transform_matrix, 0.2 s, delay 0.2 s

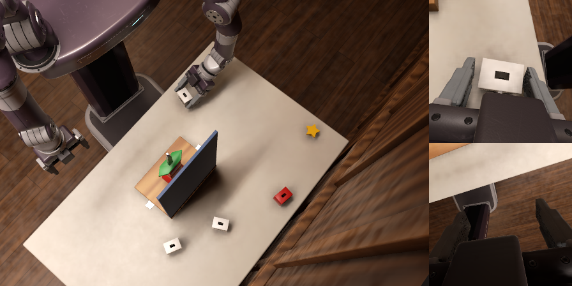R 290 -308 356, 0 0 -100, 0 -100 0, 94. L 261 116 29, -12 -70 -70, -99 16 1, 69. Base. Camera 775 -249 1487, -21 21 -96, 69 72 1
right matrix: 1.000 0.001 -0.001 0.290 0.001 -1.000 0.005 -0.308 -0.001 -0.005 -1.000 0.356; gripper: 0.094
left matrix: -0.108 -0.987 -0.121 0.261 -0.695 0.161 -0.700 0.116 0.711 0.009 -0.703 0.029; gripper: 0.069
base: 0.000 0.000 0.000

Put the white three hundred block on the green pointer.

right matrix: 1.000 0.001 0.000 0.290 0.001 -1.000 0.004 -0.308 0.000 -0.004 -1.000 0.357
left matrix: -0.110 -0.987 -0.114 0.260 -0.699 0.158 -0.698 0.110 0.707 0.003 -0.707 0.023
